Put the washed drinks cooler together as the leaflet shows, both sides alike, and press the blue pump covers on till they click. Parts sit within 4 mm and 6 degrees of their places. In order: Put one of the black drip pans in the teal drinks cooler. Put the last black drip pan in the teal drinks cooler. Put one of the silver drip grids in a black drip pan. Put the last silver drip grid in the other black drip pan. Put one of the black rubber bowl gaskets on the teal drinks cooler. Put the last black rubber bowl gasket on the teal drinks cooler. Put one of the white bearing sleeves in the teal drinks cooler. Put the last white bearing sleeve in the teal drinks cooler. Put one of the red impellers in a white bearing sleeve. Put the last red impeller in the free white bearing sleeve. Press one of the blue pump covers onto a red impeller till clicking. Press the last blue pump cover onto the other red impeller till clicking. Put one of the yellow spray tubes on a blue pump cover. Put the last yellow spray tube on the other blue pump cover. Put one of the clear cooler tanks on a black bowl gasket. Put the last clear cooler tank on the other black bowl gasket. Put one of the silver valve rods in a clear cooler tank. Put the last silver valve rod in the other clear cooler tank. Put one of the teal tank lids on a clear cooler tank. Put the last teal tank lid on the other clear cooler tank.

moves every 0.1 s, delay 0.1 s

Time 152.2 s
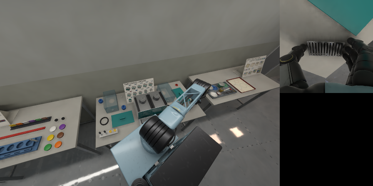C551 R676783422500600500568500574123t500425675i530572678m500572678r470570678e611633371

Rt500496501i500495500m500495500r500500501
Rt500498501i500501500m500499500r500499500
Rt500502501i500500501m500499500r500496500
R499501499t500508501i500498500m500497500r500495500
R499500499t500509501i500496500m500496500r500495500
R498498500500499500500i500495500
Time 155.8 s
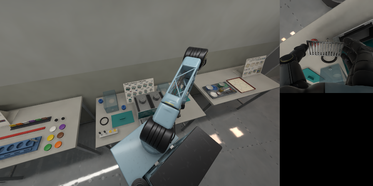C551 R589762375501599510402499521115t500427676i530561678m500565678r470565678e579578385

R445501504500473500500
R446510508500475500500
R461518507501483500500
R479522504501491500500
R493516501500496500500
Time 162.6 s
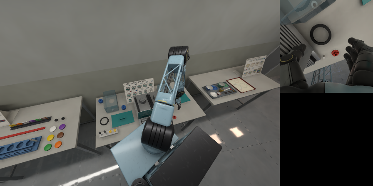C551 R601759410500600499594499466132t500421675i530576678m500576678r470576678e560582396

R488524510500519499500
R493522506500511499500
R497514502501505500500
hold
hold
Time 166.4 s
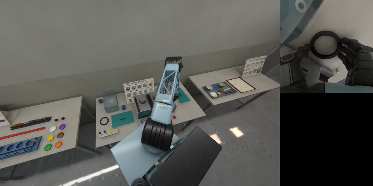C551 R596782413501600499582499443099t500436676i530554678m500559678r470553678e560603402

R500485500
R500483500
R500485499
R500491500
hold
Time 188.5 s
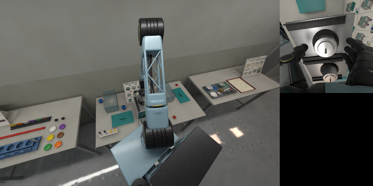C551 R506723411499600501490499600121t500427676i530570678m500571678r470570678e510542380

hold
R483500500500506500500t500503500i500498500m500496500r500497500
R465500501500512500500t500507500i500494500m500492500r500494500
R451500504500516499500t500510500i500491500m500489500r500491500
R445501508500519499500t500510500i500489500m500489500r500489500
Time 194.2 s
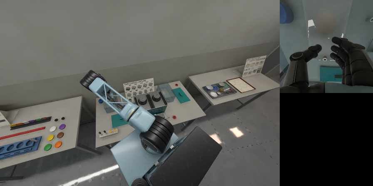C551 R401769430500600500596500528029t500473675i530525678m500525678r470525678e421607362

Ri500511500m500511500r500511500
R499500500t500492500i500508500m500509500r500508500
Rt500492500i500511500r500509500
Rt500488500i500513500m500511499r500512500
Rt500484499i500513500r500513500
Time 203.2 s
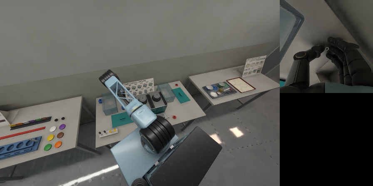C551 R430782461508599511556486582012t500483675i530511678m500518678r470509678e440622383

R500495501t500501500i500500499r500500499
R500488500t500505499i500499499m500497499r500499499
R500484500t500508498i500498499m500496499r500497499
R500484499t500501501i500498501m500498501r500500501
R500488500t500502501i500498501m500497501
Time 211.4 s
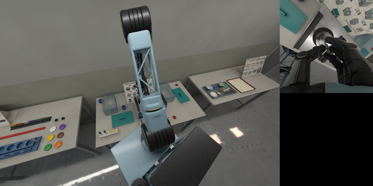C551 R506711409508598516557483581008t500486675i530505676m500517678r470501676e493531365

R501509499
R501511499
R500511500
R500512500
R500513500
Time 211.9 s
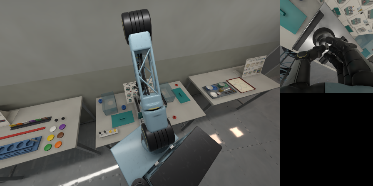C551 R506716409508598516557483581008t500487675i530505676m500517678r470501676e494536371

R501508500
R501503499m500490497
hold
hold
R500501500499500500500t500504499m500491497
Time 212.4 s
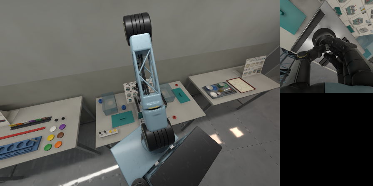C551 R506718409508598516557482581007t500487675i530505676m500518678r470501676e495537372

Rt500501500m500497499
Rt500499500m500501500
Ri500501500r500501500
Rt500499500i500502500m500501500r500502500
Rt500498500
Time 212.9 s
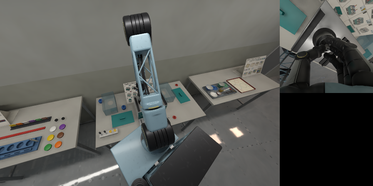C551 R506719409508599515557483581010t500487675i530505676m500519679r470501676e494537372

Rt500496500i500504500m500502499r500504500
Rt500491501i500509501m500506500r500509501
Rt500485501i500515501m500509499r500517501
Rt500483502i500513502m500506500r500517502
Rt500483502i500509501m500502500
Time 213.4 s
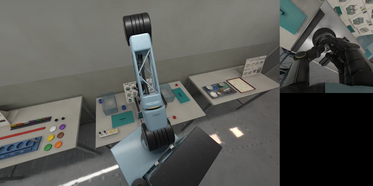C551 R506719409508599515557483581019t500482674i530514677m500525678r470510677e494537372

Rt500486502m500499500
R499500500t500498501m500498500
R499493500t500502501m500497500
R500486500t500505501m500497500r500501500
R500483500t500505500
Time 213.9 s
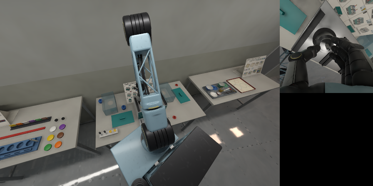C551 R506718409508599515557483581033t500469676i530522678m500526678r470522678e494537371

R500485500t500504500
R501491500m500499500
hold
hold
hold
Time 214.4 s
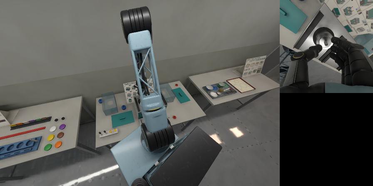C551 R506711409508599515557483581026t500475676i530523678m500523678r470523678e494532366

R499500500 B499500499
B493500492
B481500479
B467501464
R503499498 B455502451
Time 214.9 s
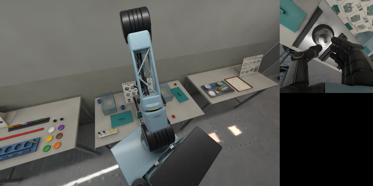C551 R507712408508599515557483581025t500475676i530523678m500523678r470523678e494532365

R503499499 B446503442
B441503438
B441503438
B445503441
B452503449
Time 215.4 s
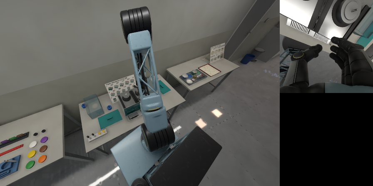C551 R506711409508599515557483581025t500475676i530523678m500523678r470523678e493532366

B463502463
B478501479
R497501500 B492500491
R496501501 B503500491
B511500481
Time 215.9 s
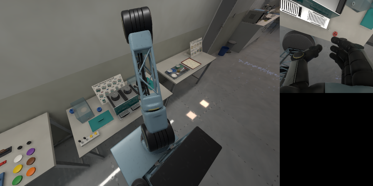C551 R506711409507599515557483581025t500475676i530523678m500523678r470523678e494532367

B518500468
R501501501 B524500457
R501501502 B530499447
B535498438
B538498433
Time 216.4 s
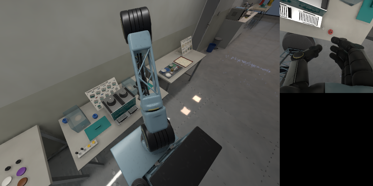C551 R507712409508599515557483581025t500475676i530523678m500523678r470523678e495532369

R501500500 B540498430
B541498427
B541497426
B540497428
B537498435
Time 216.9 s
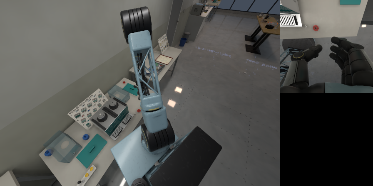C551 R507712409508599515557483581025t500475676i530523678m500523678r470523678e494532366

B533498442
B529499449
B524499459
B517499469
R499499499 B510500481
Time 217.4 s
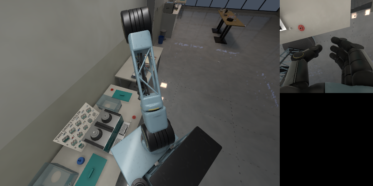C551 R507712409508599515557483581025t500475676i530523678m500523678r470523678e494532366

hold
R499500499
hold
R500500500
hold
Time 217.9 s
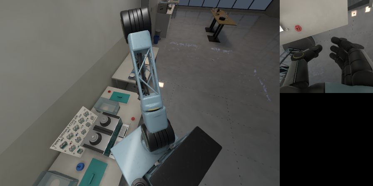C551 R506712409508599515557483581025t500475676i530523678m500523678r470523678e493532366

hold
hold
hold
R500501500
R500504500e500504500
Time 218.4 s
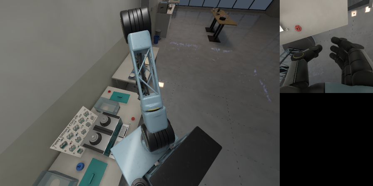C551 R506712409508599515557483581025t500475676i530523678m500523678r470523678e493532366

R500510500e500510499
R500516500e500516499
R500521500e500520501
R500525500e501524504
R500525500e501524504
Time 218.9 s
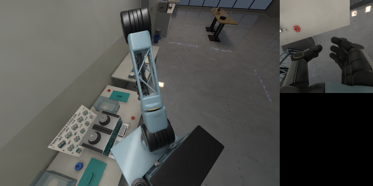C551 R506712409508599515557483581025t500475676i530523678m500523678r470523678e493531367

R500522500e500521501
R500520500e500520500
R500520499e500520500
R500519500e500519499
R500519500e500520499
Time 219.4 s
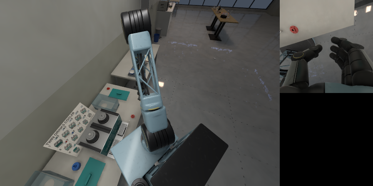C551 R506713409508599515557483581025t500475676i530523678m500523678r470523678e494533368

R500520500e500520500
R500520500e500520500
R500520500e500520499
R500521500e500521500
R500520500e500520500
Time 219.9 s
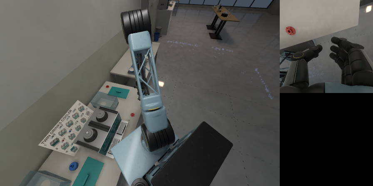C551 R506713409508599515557483581025t500475676i530523678m500523678r470523678e494532368

R500520500e500520500
R500519500e500519499
R500515499e500517495
R500509500e500510494
hold
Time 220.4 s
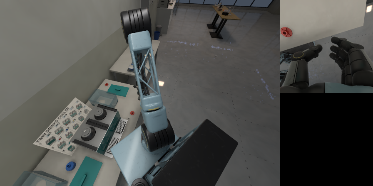C551 R506712409508599515556483581025t500475676i530523678m500523678r470523678e494532367

hold
hold
hold
hold
Rt500499501i500502501m500501501r500502501
Rt500487504i500517504m500513504r500517504
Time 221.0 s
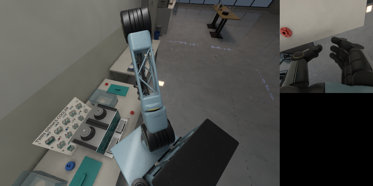C551 R506711409508599515557483581025t500475676i530523678m500523678r470523678e493532366

Rt500464507i500546505m500536506r500546504
Rt500447503i500576493m500550502r500576493
Rt500445497i500582476m500550497r500582476
Rt500463494i500558474m500536494r500557475
Rt500479493r500528482
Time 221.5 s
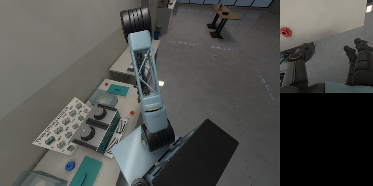C551 R506711409508599515557483581133t500421681i530606670m500577682r470606670e493532366

Rt500491496r500511491
Ri500504497
R498500497500498500500t500500499m500499500
R493501491500491501500t500505499m500495499
R488502483500483502500t500508499m500491499
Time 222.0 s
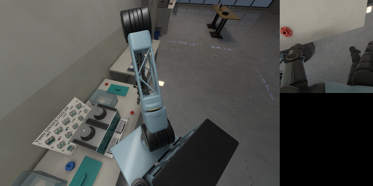C551 R506711408507599515554483582152t500410677i530625657m500589679r470625657e494532366

R483502477499477503500t500509499m500490499
R480502473498473504500t500510500m500490500
R478503472498471505500t500509500m500490500
R478503472498471505500t500508500m500489500
R478503472497471504500t500506500m500489500
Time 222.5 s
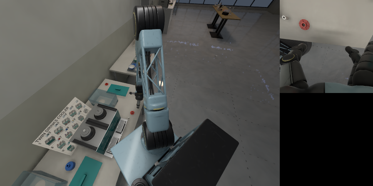C551 R495713395494599513512487599126t500423676i530625657m500573678r470625657e505530367

R478502472497470504500t500506499m500489500
R478503472497470504500t500507499m500489500
R478503472496471503500t500507499m500489500
R477504472495471502500t500508500m500488500
R477504472495471502500t500509500m500488500
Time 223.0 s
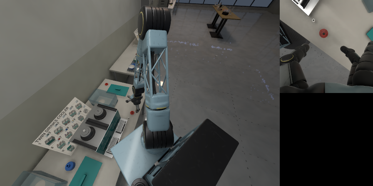C551 R483714379485599502458492590100t500433676i530625657m500556678r470625657e511531369

R477505472496471502500t500509500m500488500
R477507472496471501500t500509500m500488500
R477513473495472501500t500509500m500488500
R480519477495476500500t500509500m500488500
R488525485497484500500t500509500m500488500
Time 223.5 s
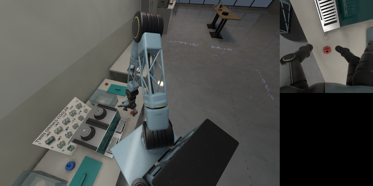C551 R471719364486598486417496556071t500445676i530625657m500538678r470625657e506537374

R493525492499492500500t500510500m500489500
R498514497t500511500m500495500
R500504500t500512500m500495500
Rt500512500
R500500500t500512500m500498500
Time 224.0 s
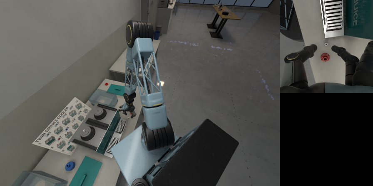C551 R468727361488598483411498546044t500459676i530625657m500526678r470625657e496545380

Rt500512500
Rt500504499i500499501m500492498r500498502
Rt500501500i500499500m500499500r500500501
Rt500502500m500501500
Rt500504499m500498499
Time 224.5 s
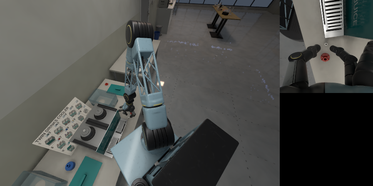C551 R468727361488598483412498547030t500469676i530623659m500522677r470625657e497545380

Rt500510497i500499500m500486495r500496503
Rt500502501i500505495m500502501r500501499
R500501500t500500501m500506502r500503497
R500509500r500505496
R499518499r500504496
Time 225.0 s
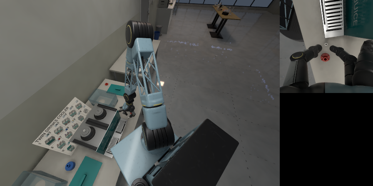C551 R468728361488598483412497547026t500474676i530618662m500523678r470622660e496546380

R499524500
R500524500r500501499
R500520499
R500515500
R499508500
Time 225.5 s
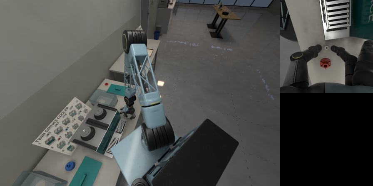C551 R468739360488598482412498547028t500473676i530619662m500525678r470625657e490557387

hold
hold
Rt500501500m500499500
Rt500504500m500495500
hold
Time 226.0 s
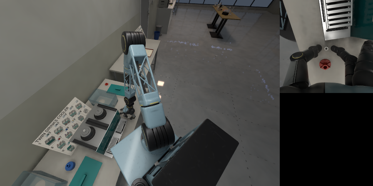C551 R468740361488598483412498547026t500474675i530619662m500523678r470625657e488558387

Rt500504500m500495500
Rt500504500m500495500
Rt500504500m500495500
Rt500504500m500495500
Rt500504500m500495500
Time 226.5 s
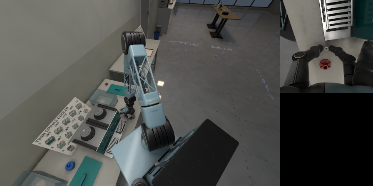C551 R468741361488598483412498547014t500479675i530619662m500516678r470625657e488558387

Rt500504500m500495500
Rt500499501m500499500
Rt500502499i500505496m500494497r500498501
Rt500506498i500501499m500489495r500494505
Rt500509496i500496503m500486493r500493506
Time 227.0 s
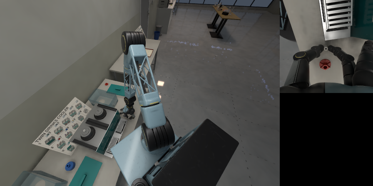C551 R468740361488598483412498547009t500481676i530620661m500513678r470623658e488558387

Ri500492506m500488495r500492506
Rt500509497i500493505m500488495r500492506
R500499500t500506498i500496502m500492497r500492506
R500497500t500503499m500496499r500492505
R500491500i500504497r500492505
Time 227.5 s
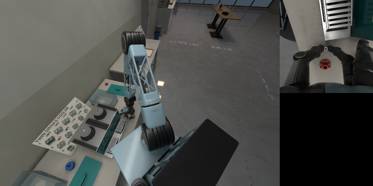C551 R468740361488598483412498547008t500482675i530605672m500512677r470612667e488558387

R500486500m500495498r500493504
R500484500i500508495m500494498r500494503
R500486500
R500492500
hold
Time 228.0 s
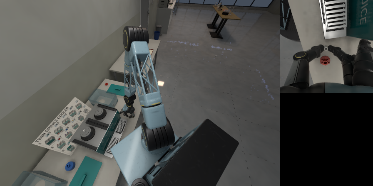C551 R468733361488598483412497547008t500482675i530610669m500513678r470602672e492552384

R500500500
hold
R499497501
R494487504500499501500
R487474508
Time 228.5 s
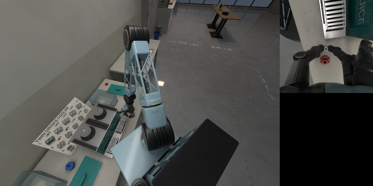C551 R468732361488598483412497547008t500482675i530611668m500513678r470601673e493551383

R481461510
R475454511t500504499m500493497
R472450511500500501500t500505498i500499500m500491496r500497502
R471449510t500506498i500498501m500490496r500496503
R470449506t500507498m500489496r500495503
